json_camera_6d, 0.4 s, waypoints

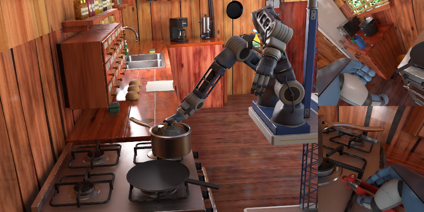R 41 142 1718, -15 96 -22, -98 -11 19, 19, tips 13 23 104, 18 54 105, 4 54 105, -11 54 102. L 334 -58 1246, -23 89 39, 33 -31 89, 42, tips 13 -12 105, 18 -67 105, 3 -66 105, -10 -67 102. Camera 1588, -6 -95 -31
{"right": {"position": [0.041, 0.142, 1.718], "rotation": [-0.162, -0.248, -0.955, -0.975, -0.109, 0.194], "gripper": 0.019, "thumb": [0.013, 0.023, 0.104], "index": [0.018, 0.054, 0.105], "middle": [0.004, 0.054, 0.105], "ring": [-0.011, 0.054, 0.102]}, "left": {"position": [0.334, -0.058, 1.246], "rotation": [-0.917, -0.329, 0.225, 0.328, -0.305, 0.894], "gripper": 0.042, "thumb": [0.013, -0.012, 0.105], "index": [0.018, -0.067, 0.105], "middle": [0.003, -0.066, 0.105], "ring": [-0.010, -0.067, 0.102]}}

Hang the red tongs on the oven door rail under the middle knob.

{"right": {"position": [0.039, 0.036, 1.703], "rotation": [-0.126, -0.640, -0.758, -0.975, -0.060, 0.212], "gripper": 0.004, "thumb": [0.014, 0.035, 0.100], "index": [0.017, 0.048, 0.103], "middle": [0.004, 0.050, 0.104], "ring": [-0.010, 0.053, 0.102]}, "left": {"position": [0.334, -0.058, 1.246], "rotation": [-0.917, -0.329, 0.225, 0.328, -0.305, 0.894], "gripper": 0.042, "thumb": [0.012, -0.013, 0.105], "index": [0.018, -0.066, 0.106], "middle": [0.003, -0.066, 0.105], "ring": [-0.010, -0.067, 0.102]}}
